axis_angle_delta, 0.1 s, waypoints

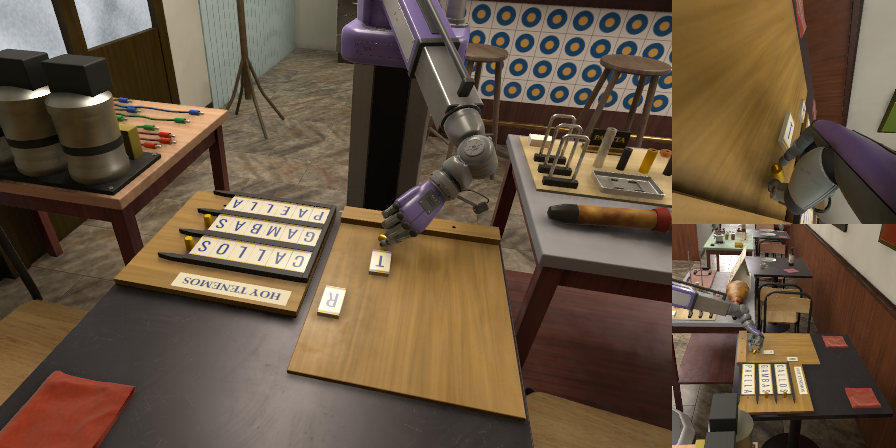R 654 138 24, -14 -64 -76, 98 -21 0, 6, tips 15 30 122, 15 66 123, 6 35 82, -8 31 75, -18 32 67. Base. Camera 1374 218 545, -80 -21 -57, -28 96 3

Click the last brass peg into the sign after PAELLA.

position: 0.0 -0.3 0.1; rotation: 0.98 -0.20 0.00 11.0; gripper: 0.7; thumb: 0.0 0.0 0.0; index: 0.0 0.0 0.0; middle: 0.0 0.1 0.4; ring: -0.1 0.1 0.2; little: 0.0 0.0 0.2
base: 0.0 0.0 0.0
